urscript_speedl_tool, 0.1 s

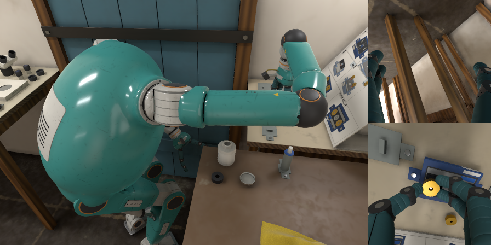R 330 547 782, 0 100 1, -10 -1 99, 17, tips 0 -17 146, 12 16 147, -12 17 147. L 16 895 836, 60 72 -35, 77 -40 50, 126, tips 0 75 145, 12 -74 147, -12 -74 147. Base. Camera 1353, -3 63 78, 100 5 0

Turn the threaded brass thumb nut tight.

speedl(in_tool([0.003, -0.001, -0.002, 0.01, 0.01, -0.26]), a=5) # right
rq_move(220) # right
set_thumb([0.000, -0.031, 0.010]) # right
set_index([0.000, 0.033, 0.011]) # right
set_middle([0.000, 0.032, 0.011]) # right
speedl(in_tool([0.000, 0.000, 0.000, 0.00, 0.00, 0.00]), a=5) # left
rq_move(0) # left
set_thumb([0.000, 0.000, 0.000]) # left
set_index([0.000, 0.000, 0.000]) # left
set_middle([0.000, 0.000, 0.000]) # left
set_base([0.000, 0.000, 0.00])
